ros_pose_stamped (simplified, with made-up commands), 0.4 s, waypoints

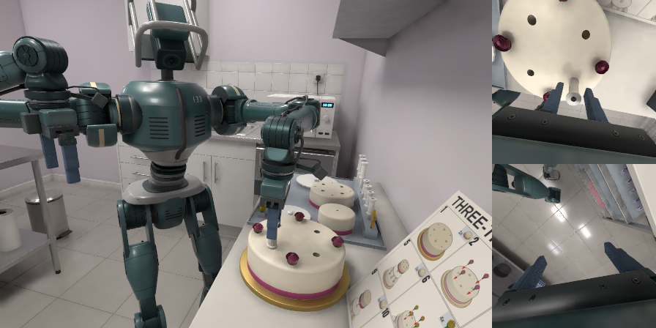R 302 -308 252, 0 0 -100, 96 29 0, 110. L 530 60 131, 0 0 -100, 67 -74 0, 40. Base. Camera 927 -282 438, -79 53 -30, 54 84 4
right_pose: {position: {x: 0.3017, y: -0.3076, z: 0.2524}, orientation: {x: 0.595, y: 0.803, z: -0.002, w: 0.001}}
right_gripper: {position: 0.1100}
left_pose: {position: {x: 0.5299, y: 0.0598, z: 0.1306}, orientation: {x: -0.934, y: -0.358, z: -0.001, w: 0.002}}
left_gripper: {position: 0.0399}
base: {forward: 0.0000, left: 0.0000, turn_left: 0.000}

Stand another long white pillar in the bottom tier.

right_pose: {position: {x: 0.3016, y: -0.3076, z: 0.2524}, orientation: {x: 0.595, y: 0.803, z: -0.002, w: 0.001}}
left_pose: {position: {x: 0.5284, y: 0.0639, z: 0.1692}, orientation: {x: -0.934, y: -0.358, z: -0.001, w: 0.002}}
base: {forward: 0.0002, left: -0.0001, turn_left: 0.000}
